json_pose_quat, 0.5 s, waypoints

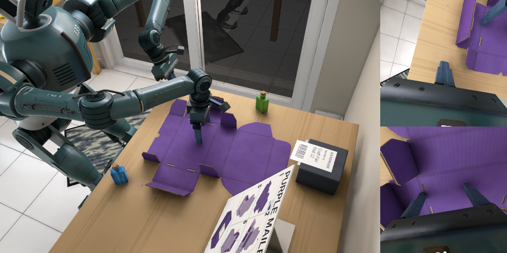R 550 27 17, 2 -4 -100, 11 -99 5, 95. L 393 171 41, 42 -6 -91, 1 -100 7, 0. Base. Camera 854 -636 852, -31 59 -74, 92 38 -9
{"right": {"position": [0.550, 0.027, 0.017], "rotation": [0.023, 0.998, 0.056, 0.007], "gripper": 0.095}, "left": {"position": [0.393, 0.171, 0.041], "rotation": [0.033, 0.976, 0.012, 0.214], "gripper": 0.000}, "base": [0.000, 0.000, 0.000]}

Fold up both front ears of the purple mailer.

{"right": {"position": [0.546, 0.048, 0.003], "rotation": [0.031, 0.999, 0.034, 0.006], "gripper": 0.096}, "left": {"position": [0.421, 0.176, 0.032], "rotation": [0.042, 0.959, 0.012, 0.281]}}
